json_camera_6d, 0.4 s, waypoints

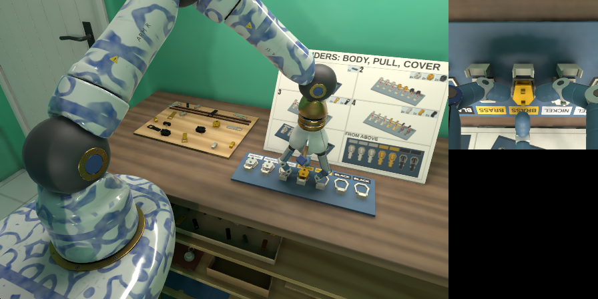R 206 57 745, 7 77 64, -61 -48 64, 32, tips 0 -24 133, 21 12 133, -21 12 133. Base. Camera 496, -2 -82 -57
{"arm": {"position": [0.206, 0.057, 0.745], "rotation": [-0.793, 0.432, -0.430, -0.605, -0.477, 0.637], "gripper": 0.032, "thumb": [0.000, -0.024, 0.133], "index": [0.021, 0.012, 0.133], "middle": [-0.021, 0.012, 0.133]}, "base": [0.000, 0.000, 0.000]}

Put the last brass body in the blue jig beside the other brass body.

{"arm": {"position": [0.171, 0.018, 0.753], "rotation": [-0.783, 0.433, -0.447, -0.619, -0.466, 0.632], "gripper": 0.032, "thumb": [0.000, -0.024, 0.133], "index": [0.020, 0.011, 0.133], "middle": [-0.021, 0.012, 0.133]}, "base": [0.000, 0.000, 0.000]}
